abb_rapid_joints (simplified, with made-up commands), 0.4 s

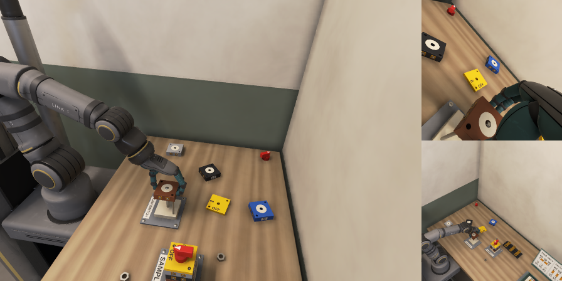R joints 7 -28 0 136 6 36 -11, 377 -17 932, 0 -2 -100, 100 0 0, 50, tips 13 8 104, 18 71 105, 3 71 105. Torso joints 414. Base. Camera 526 -449 1402, -8 82 -57, 99 13 6
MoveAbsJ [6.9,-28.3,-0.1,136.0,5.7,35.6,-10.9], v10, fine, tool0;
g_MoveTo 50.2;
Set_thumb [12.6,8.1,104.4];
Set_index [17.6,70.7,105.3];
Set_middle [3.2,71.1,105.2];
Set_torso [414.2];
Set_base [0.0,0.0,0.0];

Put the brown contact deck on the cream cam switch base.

MoveAbsJ [6.7,-27.4,-0.3,137.6,5.9,33.1,-11.1], v30, fine, tool0;
g_MoveTo 35.6;
Set_thumb [14.5,36.6,98.9];
Set_index [16.8,53.4,102.8];
Set_middle [3.3,59.4,102.9];
